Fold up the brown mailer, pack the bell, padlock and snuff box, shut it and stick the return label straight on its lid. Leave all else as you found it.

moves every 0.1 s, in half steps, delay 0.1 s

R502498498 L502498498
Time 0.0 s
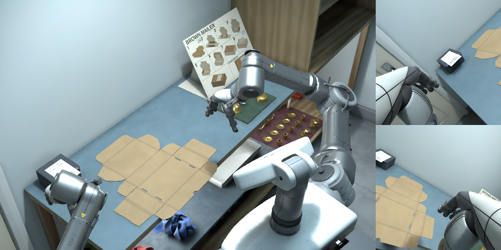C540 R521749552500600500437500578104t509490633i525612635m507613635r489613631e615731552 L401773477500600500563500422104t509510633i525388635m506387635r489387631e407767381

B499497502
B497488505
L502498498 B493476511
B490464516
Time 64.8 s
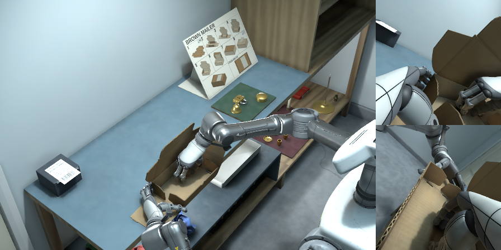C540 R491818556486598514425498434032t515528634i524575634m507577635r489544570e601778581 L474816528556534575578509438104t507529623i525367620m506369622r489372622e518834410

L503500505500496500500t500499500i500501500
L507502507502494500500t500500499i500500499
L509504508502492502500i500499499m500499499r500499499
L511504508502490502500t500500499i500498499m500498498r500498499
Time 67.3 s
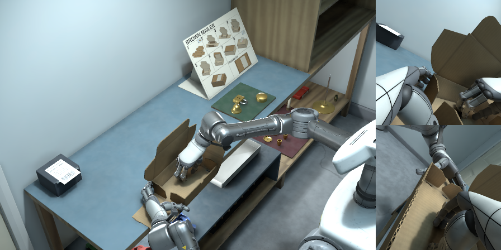C540 R491818557487598514425500434033t514525634i525572633m507577635r489544570e601778582 L475816530550534580582512444104t506534618i524365619m506366620r489367618e523837413

R504490499r500500501 Li501499499
Rt500499500r500500502 Lt500499501
hold
hold
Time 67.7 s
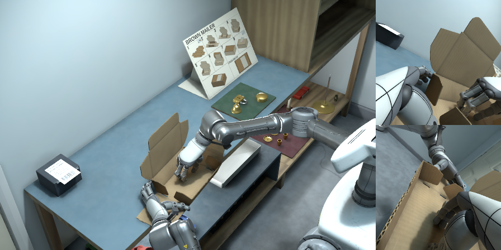C540 R492817557487598514425500434037t514524634i525577635m507577635r489544571e601777582 L476816531549533580582512445104t506535618i525364618m506363619r489363615e524837413

L500498498
Lt500498501i500501502m500503502r500502502
Lt500496505i500505505m500506505r500505505
Lt501491507i500509507m500509507r500509507
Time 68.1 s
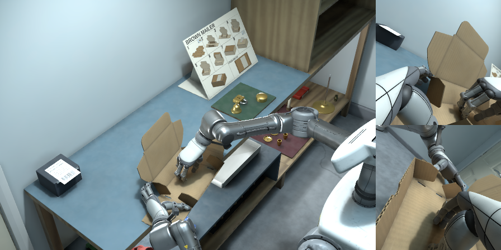C540 R492817557487598514425500434037t514524634i525577635m507577635r489544572e601777582 L475816531549533581583512445104t506534619i525364618m506365620r489364616e525837413

Lt501489507i500511508m500510508r500510508
Lt501488506i500511508m500511508r500511508
Li500511507r500510507
Li500505503m500505503r500505503
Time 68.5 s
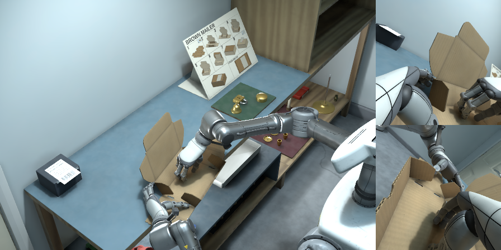C540 R492817557487598514425500434037t514524634i525577635m507577635r489544572e601777582 L475816531549533581583512445104t507521628i525376628m506378630r489377626e525837413

Lt500498500i500505503m500504502r500503502
Lt500497501
Lt498497501i500506502m500503500r500505503
Lt498485504i500512502m500506500
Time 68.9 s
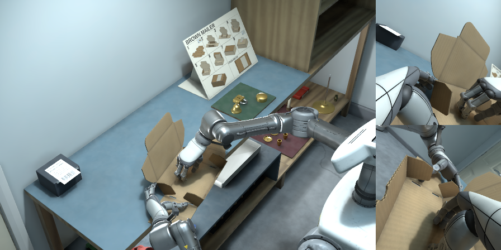C540 R492817557487598514425500434037t514524634i525577635m507577635r489544572e601777582 L475816531549533581583512445104t508516630i524382632m506382632r489381629e525837413

Lt499476503i500518505m500512503r500507502
Lt499484502i500508503m500505502r500497498
Lt499510498i501491499m501495501r500497498
Lt497518497i501485496m501491498r500495498
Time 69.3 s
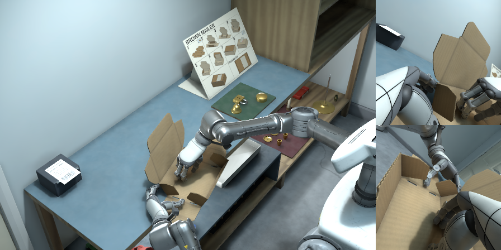C540 R492817557487598514425500434037t514524634i525577635m507577635r489544572e601777582 L475816531549533581583512445087t511497634i524396636m506391634r489385630e525837413

Li500490496
Li500497498
hold
hold
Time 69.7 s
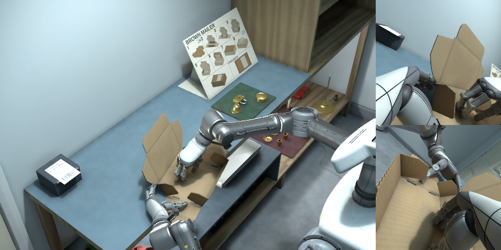C540 R492817557487598514425500434037t514524634i525577635m507577635r489544572e601777582 L475816531549533581583512445104t508514631i525383632m507383632r489382629e525837413

hold
Lt500501499
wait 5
R502496498 L503498496
R503494496 L503496496
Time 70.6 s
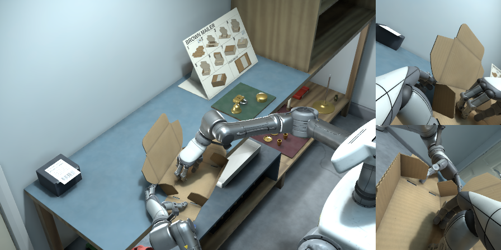C540 R492817557487598514425500434037t514524634i525577635m507577635r489544572e601777582 L475816531549533581583512445104t508515630i525383632m507383632r489382629e525837413

hold
L500498498
hold
hold
R511498506500492500500 L493498483
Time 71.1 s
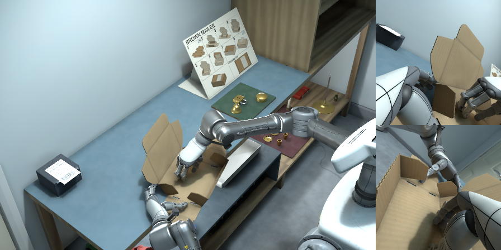C540 R492817556487598514425500434037t514524634i525577635m507577635r489544572e601777582 L475816530549533581583512445104t508515630i525383632m507383632r489382629e525837413

R529498519500480500500 L481498458
R540498527500472500500 L472492438
R544498528500470500500 L471484434
R533508522500476500500 L465476445501502494500
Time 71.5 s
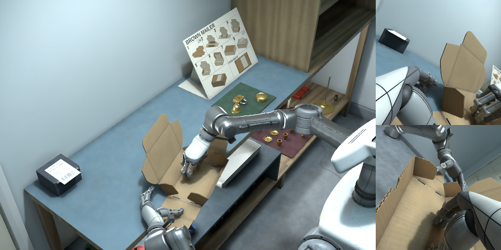C540 R499817561485598512437500422037t514524634i525577635m507577635r489544572e606775585 L470814520549533581583512445104t508515630i525383632m507383632r489382629e521836404

R516524511 L457470466500506486500
R504526501 L448466483499508482500
R502520500 L446468486500508480500
R496520497501506496500 L446468486500508480500
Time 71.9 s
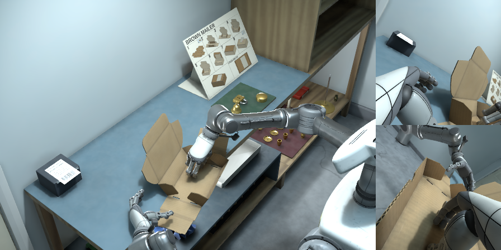C540 R500818562483598510441499419037t514524634i525576634m507577635r489544572e607776585 L461808514556527578581502441104t508515630i525383632m507383632r489382629e511829401

R487520492501514496500i501503502 L446466486500506480500
R478518486502520498500 L459474491499504484500
R473518483502524500500t501504500i501507503 L480488497
R471518481500524500500i501511503 L496498499
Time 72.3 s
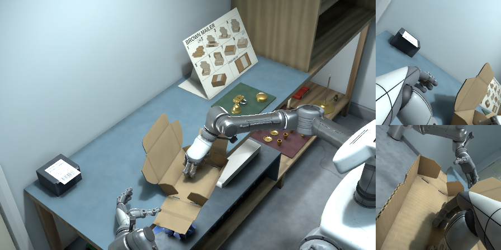C540 R497818560486598513432500427037t513519635i525568633m507577635r489544572e605777584 L453803512562521576578493438104t508515630i525383632m507383632r489382629e503824402

R471518479500524500500t501507499i501514503
R472518477500524500500t501508499i501517503e478514486
R472518477500524500500t502509499i502519504
R479518482500518500500t501508499i502521504
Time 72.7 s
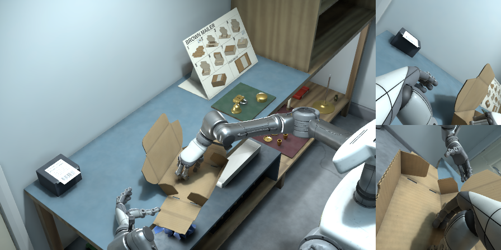C540 R491818557489598515420500439034t514523634i524568633m507577635r489544572e601778582 L453803512561521576579493439104t508515630i525383632m507383632r489382629e503824402

Ri503523504
Ri503525503
Rt500498500i503527503
Rt499496501i503528503
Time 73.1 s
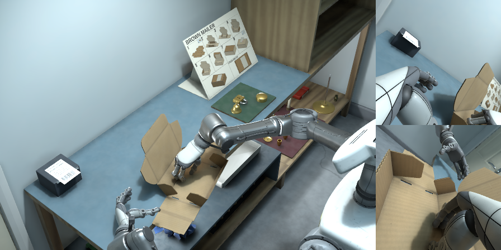C540 R490818556488598515418499442030t515528633i525571634m507577635r489544572e600778581 L453803512561521576579493439104t508515630i525383632m507383632r489382629e503824402

Ri504528503
Ri504525501
Rt500499500i504524501
hold
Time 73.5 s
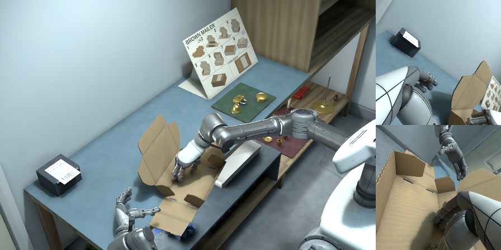C540 R490818556487598514418498442040t514524634i526584636m507577635r489544572e600779581 L453803512561521576579493439104t508515630i525383632m507383632r489382629e503824402

Ri503515501 L498502502
Ri503511500
Ri502506500
Ri502503500
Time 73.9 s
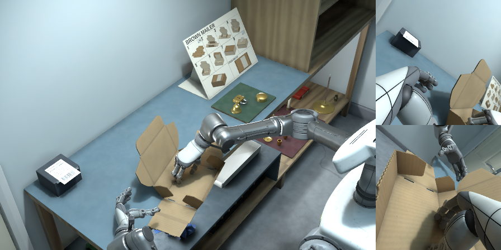C540 R490818556487598514418497442043t514524634i526590636m507577635r489544572e601779581 L453803512561521576579493439104t508515630i525383632m507383632r489382629e503824402

Ri502500501
Ri502498501
Ri502496501
Ri501495500 Lt500499501i500501501r499503501
Ri501493500 Lt500498502i500502502m500501501r498523501
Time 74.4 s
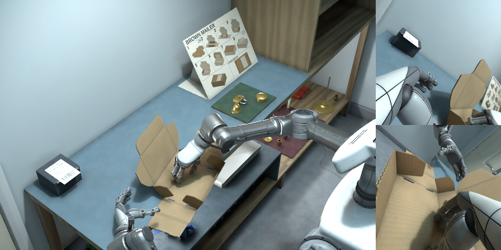C540 R489818555486598514418497442042t514524634i526587637m507577635r489544572e600779581 L452803512561521576579493439104t508515630i525383632m507383632r489382629e503824402

Ri501492500 Lt500496503i500504503m500503502r499562484
Ri501491499 Lt501495502i501504502m500504502r500567456
Ri501489499 Lt500497501m500503502r501544447
Ri500488499 Lm500502501r502514461
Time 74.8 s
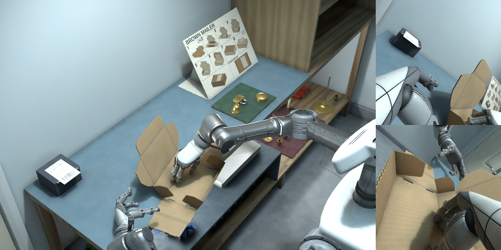C540 R489818555486598514418497442041t514524634i526586636m507577635r489544572e600779581 L452803512561521576579493439104t509511633i525388635m507386634r488451599e503824402

Ri500487499
Ri500485498 Lr501500494
R510518504i500484498
R511504506i500483498
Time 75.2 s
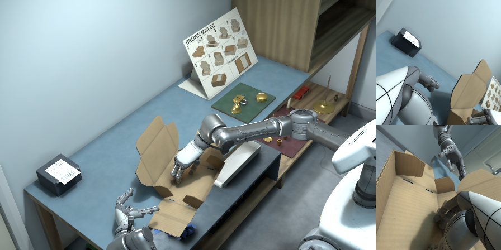C540 R489818555486598514418497442041t514524634i526585636m507577635r489544572e600779581 L452803512561521576579493439104t509511633i526390636m507387635r490457573e503824402

R511492504503496492500t499496500i499488498m500504500
R499490492501486492500t499494500i499497499m500507500
R486492475497476493500t500499500i499504501m500501500
R480498466493472493500t500498500i500511501m500502500
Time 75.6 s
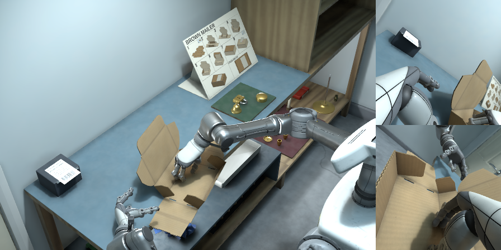C540 R489817555490599513422500437041t514520634i526572634m507582635r489544572e597776580 L452803513561521576579493439104t509511633i526390636m507387635r489456572e503824402

R479498468491470492500i500509501m500499500
R481498468492470490500t499496500i500510500m500505500
R483498471493472493500t499493500i500509500m500507500
R489498482497484495500t498491500i500510500m500510500
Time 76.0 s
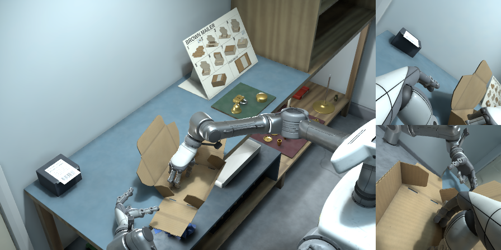C540 R485817547494600505437500422050t513518634i525584635m507584635r489544572e587773575 L452803513561521576579493439104t509511633i526390636m507387635r489456572e503824402

R495498495t498489499i500511500m500510500
R490498508500500500500m500508500
R483500517t499495500
R478500523
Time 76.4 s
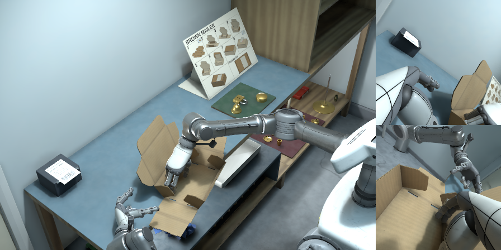C540 R482817547495600504441500419073t511507633i526596635m507596635r489544572e583772573 L452803512561521576579493439104t509511633i526390636m507387635r489456572e503824402

R476500522
R476498520
R476498520
R476496520
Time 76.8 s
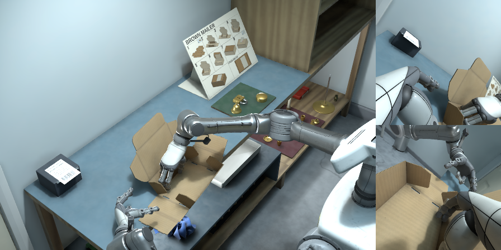C540 R477818552495600504441500419075t511505634i526596635m507596635r489544572e578771570 L452803512561521576579493439104t509511633i526390636m507387635r489456572e503824402

R478498521
hold
R503498507502502502500t500501500i500497500m500498500
R531496507503510505500t501504500i500494500m500495500
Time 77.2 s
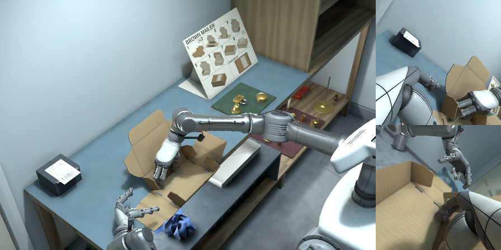C540 R473817555495600504441500419075t511505634i526596635m507597635r489544572e575769568 L452803512561521576579493439104t509511633i526390636m507387635r489456572e503824402

R556494514507520507500t501506500i500492500m500493500e576516554
R572494519509524508500t501509500m500491500e591518559
R572494517507524509500t502510500i500494500m500494500e588512552
R569496514507524509500t502510500i500492500m500494500e582516541
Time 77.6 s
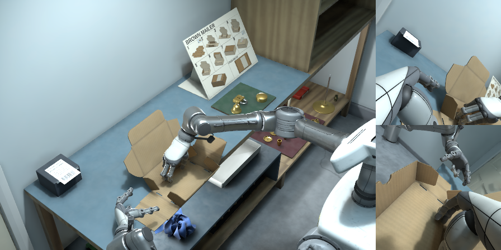C540 R483816558491599510431501428059t512513634i525588635m507588635r489544572e593772580 L452803512561521576579493439104t509511633i526389635m507387635r489456572e503824402

R561500513505520507500t502509500i500495500m500495500
R539520509503512505500t500503500i500495500m500495500
R514534502t500503500i500496500m500495500
R502526500t500499500i500501500m499500500
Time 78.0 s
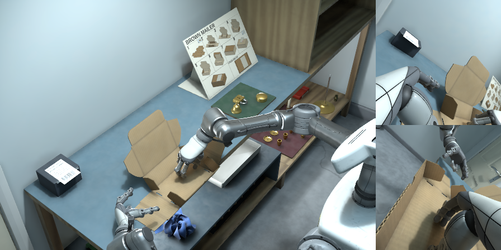C540 R493818560487598515422499437043t514522634i525581635m507581635r489544572e604776583 L452803512561521576579493439104t509511633i526389635m507387635r489456572e503824402

R502522502501500496500t500508499i500497500m500497499r500500498
Rt501517497i500493500m500493498r500500497
Rt502523494i500489499m500489497r500500497
Rt501518495i500489499m500491498r500500497 L501498506t501495501i499500500m500502500
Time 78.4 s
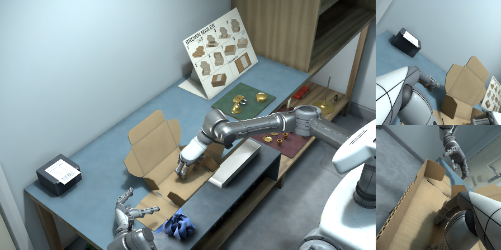C540 R493818560486598514422498437028t516532633i525578634m507576634r489544569e604776583 L452803512561521576579493439104t509511633i526389635m507387635r489456572e503824402

Rt498487502i501500501m500504502r500500502 L503490531497500495500t501492501i500504500m500506500
Rr500500503 L506484556496498489500t501491501i500507500m500509500
Rt497483504i501502502 L510482569494496487500t501491500i500508499m500511500
Ri501501502 L510480569494494489500t502491500m500511500
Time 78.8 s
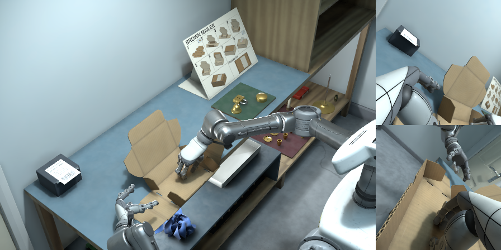C540 R492818560486598513422498437034t515527633i525578634m507577635r489544571e604776583 L453801520562519576579488439090t510502634i525396637m507395635r489456572e501822409

L513482567494494489500t502490500i500505499m500511500
Ri502499501 L517488564494496489500t502489500i500507500m500510500
L528496560493496491500t502489500i500510500m500510500
L536500551495496493500t502489500i500511500m500511500
